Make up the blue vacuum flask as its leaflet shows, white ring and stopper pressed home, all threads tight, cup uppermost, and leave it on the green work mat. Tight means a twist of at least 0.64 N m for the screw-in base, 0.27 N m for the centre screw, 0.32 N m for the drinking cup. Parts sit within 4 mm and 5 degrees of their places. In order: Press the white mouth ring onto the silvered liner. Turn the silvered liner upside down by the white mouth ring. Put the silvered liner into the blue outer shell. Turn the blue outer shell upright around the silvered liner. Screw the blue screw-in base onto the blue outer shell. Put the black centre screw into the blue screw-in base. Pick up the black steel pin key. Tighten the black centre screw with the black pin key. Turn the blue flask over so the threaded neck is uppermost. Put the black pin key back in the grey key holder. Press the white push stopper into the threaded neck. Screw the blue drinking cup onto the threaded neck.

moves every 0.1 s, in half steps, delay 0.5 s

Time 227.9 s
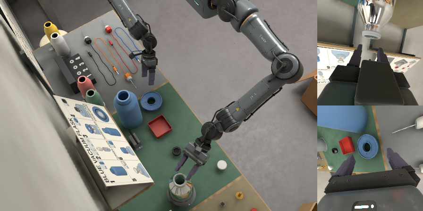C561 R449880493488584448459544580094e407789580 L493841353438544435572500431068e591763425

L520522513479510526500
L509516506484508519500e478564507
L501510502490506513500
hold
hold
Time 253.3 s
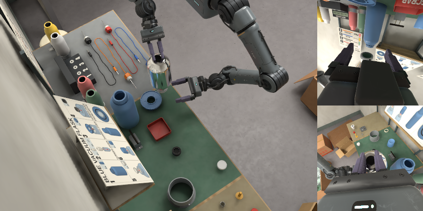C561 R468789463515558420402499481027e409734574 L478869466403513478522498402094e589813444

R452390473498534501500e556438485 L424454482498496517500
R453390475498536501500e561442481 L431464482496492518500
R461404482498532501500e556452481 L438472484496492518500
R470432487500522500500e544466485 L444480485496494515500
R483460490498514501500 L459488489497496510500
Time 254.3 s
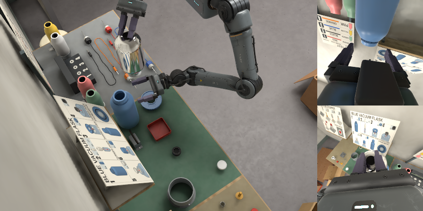C561 R445738450468558425408498538027e434703567 L436848456405501469531500405094e566826446

hold
L484502495
L464504492503500500500
L448502487
L440502480
L442500479
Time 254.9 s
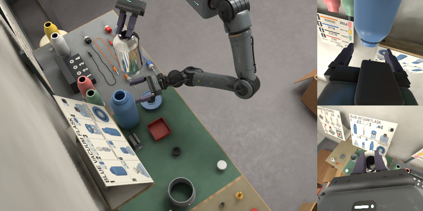C561 R445737450467558425408498539027e434703567 L435847456405500469531500405094e565826446

L447498483
R500498500 L460500487
L476500491
hold
L499500498
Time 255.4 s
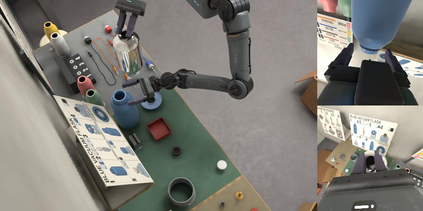C561 R445737450467558425408498539027e434703567 L423848452405500469531501405094e555829447

L500500500500500500465
hold
hold
hold
hold
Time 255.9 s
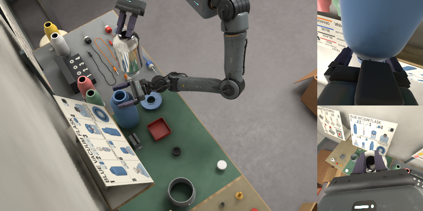C561 R445737450467558425408498539027e434703567 L415848450405500469531501405094e550829448

hold
L500504500500500500500
hold
hold
L500486500
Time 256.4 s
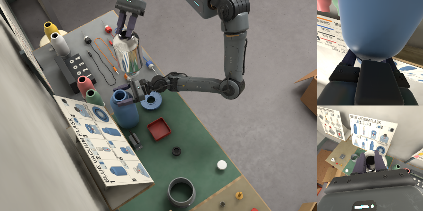C561 R445737450467558425408498539027e434703567 L415848449405500469531500405069e550829448

L504468499503500500500
R499500506502502499500 L526444491517500510500
R498502511503504498500 L552434483532502519500
R498506514503502498500 L574448479541504524500
R498506517506502498500 L579464478546504528500
R496506515506504498500 L570478483541504524500
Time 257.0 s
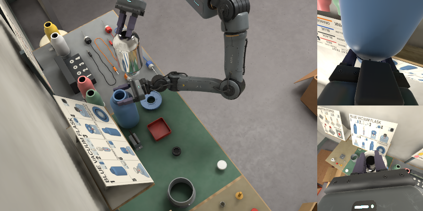C561 R445737450467558425408498539027e434703567 L416844450405500469531501405068e551829446

R498502511 L552486486532504519500
L527492489517502512500
R498500501502500499500
L497500500500500500500
R500498500
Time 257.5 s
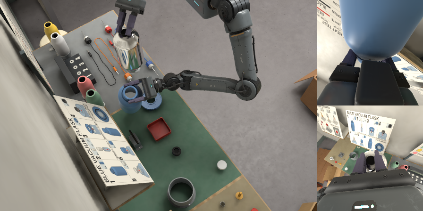C561 R444739454467562429409498541027e434703568 L436832444405492470523545414068e569821441

hold
B500500505
B500500513
B501499522
B501499531
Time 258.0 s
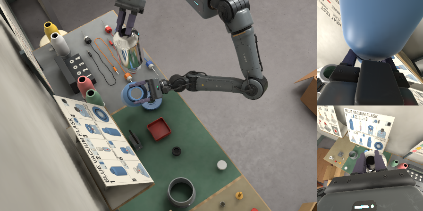C561 R444739455467563429409499541027e434703568 L438831443405490471521550416068e572819441

B501499540
B501499547
B502499554
B502499560
B502498566
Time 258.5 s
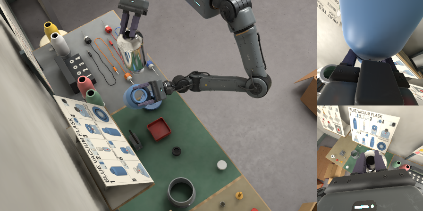C561 R450739450472563427407499535027e433703563 L444831438407490465526550417068e579819444

B502498571
B502498575
B502499577
B502499579
B502498579
